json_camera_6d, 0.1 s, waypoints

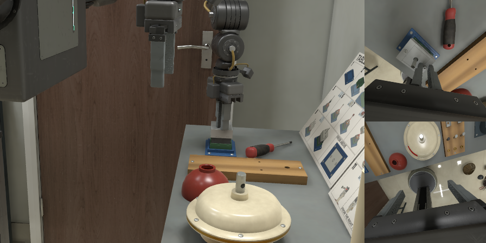R -33 -83 801, -4 96 29, -11 28 -95, 110. L 107 8 1248, -4 96 29, 44 28 -85, 14. Base. Camera 444, 4 -96 -29
{"right": {"position": [-0.033, -0.083, 0.801], "rotation": [0.993, 0.067, -0.093, -0.108, 0.280, -0.954], "gripper": 0.110}, "left": {"position": [0.107, 0.008, 1.248], "rotation": [0.897, -0.095, 0.432, 0.441, 0.275, -0.854], "gripper": 0.014}, "base": [0.000, 0.000, 0.000]}

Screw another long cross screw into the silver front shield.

{"right": {"position": [-0.033, -0.083, 0.801], "rotation": [0.993, 0.067, -0.093, -0.108, 0.280, -0.954], "gripper": 0.110}, "left": {"position": [0.107, 0.007, 1.249], "rotation": [0.613, -0.204, 0.764, 0.789, 0.206, -0.578], "gripper": 0.014}, "base": [0.000, 0.000, 0.001]}
